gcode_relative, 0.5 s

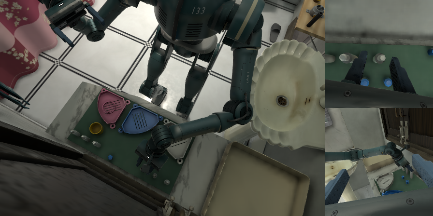R 368 -214 409, 30 95 -7, 95 -30 0, 110. L 634 118 102, 51 -9 -86, -19 -98 0, 40. Base. Camera 655 178 899, -33 -13 -94, -45 89 3

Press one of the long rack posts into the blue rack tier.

T2 G91 G1 X10.2 Y-2.0 Z-33.9 A0.0 B0.0 C-0.2 S40.2
